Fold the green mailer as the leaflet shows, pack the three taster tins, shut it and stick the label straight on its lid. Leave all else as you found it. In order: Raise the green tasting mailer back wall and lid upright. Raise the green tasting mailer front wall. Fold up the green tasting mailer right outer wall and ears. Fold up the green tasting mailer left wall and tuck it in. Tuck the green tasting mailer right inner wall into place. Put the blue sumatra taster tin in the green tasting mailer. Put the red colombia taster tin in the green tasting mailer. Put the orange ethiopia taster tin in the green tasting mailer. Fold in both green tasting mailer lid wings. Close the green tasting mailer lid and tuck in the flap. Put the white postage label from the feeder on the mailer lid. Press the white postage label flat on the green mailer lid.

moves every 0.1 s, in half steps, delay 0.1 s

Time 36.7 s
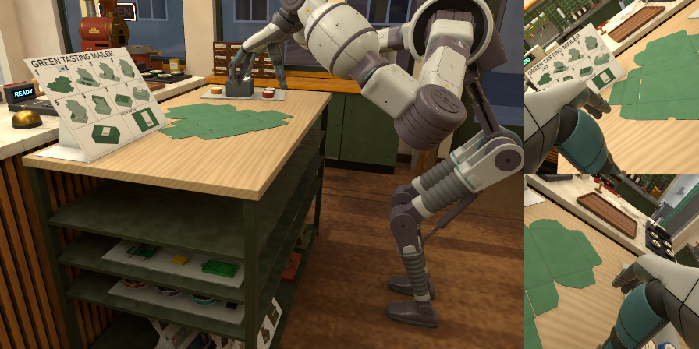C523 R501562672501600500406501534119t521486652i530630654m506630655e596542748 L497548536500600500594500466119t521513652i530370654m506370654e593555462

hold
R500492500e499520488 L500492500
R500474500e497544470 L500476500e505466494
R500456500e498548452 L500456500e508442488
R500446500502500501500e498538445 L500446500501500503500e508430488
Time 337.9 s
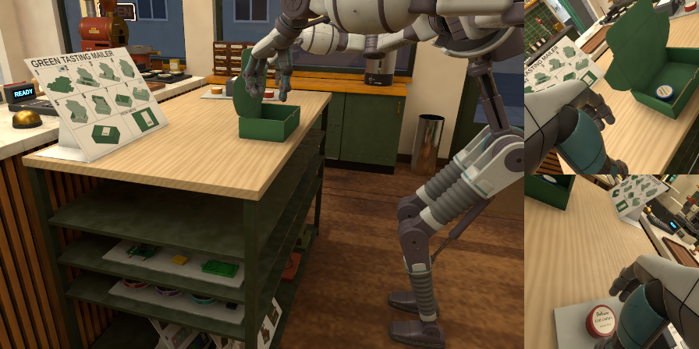C523 R509581714500600500427500431078t521509653i530608655m506608654e636536743 L504549507500600500574500432064t521485653i530400654m505400654e610491416

R500546500
R500520500
hold
hold
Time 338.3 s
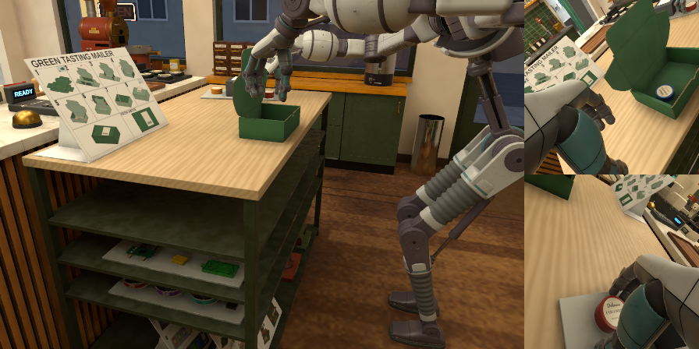C523 R508589714500600500427500431078t521509653i530608655m506608654e636541742 L504549507500600500574500432064t521485653i530400654m505400654e610491416

Rt500503500i500499500m500498500
Rt500507500i500496500m500495500
Rt500510500i500492500m500492500
Rt500511500i500490500m500490500
R500500500t500511500i500489500m500489500
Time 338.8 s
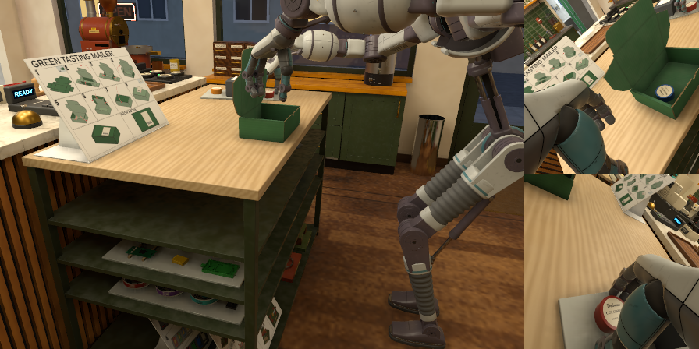C523 R508589714500600500427500431068t521514653i530604655m506603654e636541742 L504549507500600500574500432064t521485653i530400654m505400654e610491416

Rt500509500i500489500m500489500
Rt500499500i500497500m500498500
Rt500502499i500498499
Rt501509498i500496499m500500499
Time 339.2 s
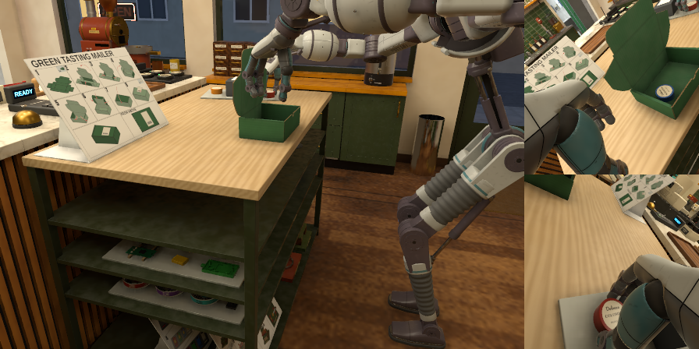C523 R508589714500600500427500431052t521521654i530594655m506593655e636541742 L504549507500600500574500432064t521485653i530400654m505400654e610491416

Rt501513498i500494499m500498499
Rm500497499
Rt501513498i499490498m500494499
hold
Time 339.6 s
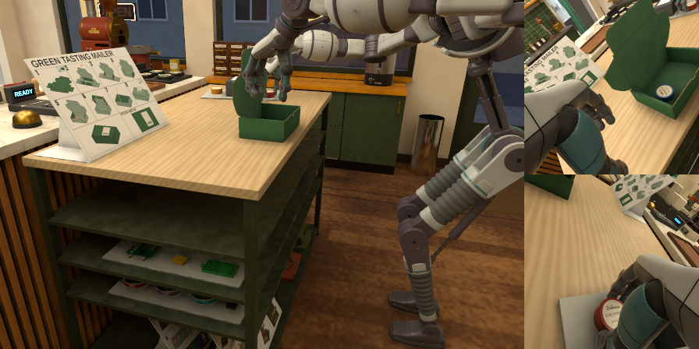C523 R508589714500600500427500431051t522523653i530594655m506594654e636541742 L504549507500600500574500432064t521485653i530400654m505400654e610491416

hold
R500480500i500491499
R500456500e496478507
R500424500e495466511
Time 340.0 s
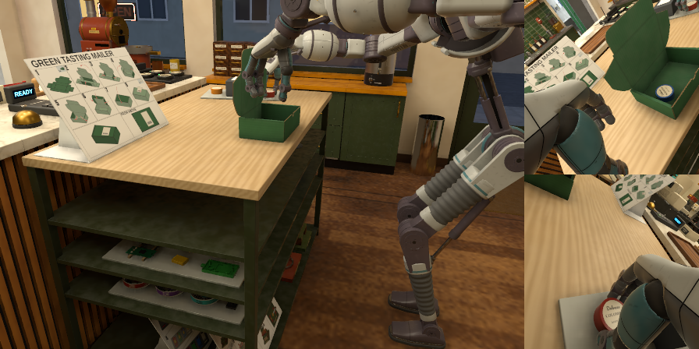C523 R508588714500600500427500431050t522523653i530593654m506593654e636540742 L504549507500600500574500432064t521485653i530400654m505400654e610491416

R501404498
R505396487
R509402469500502500500
R517432439498508499500
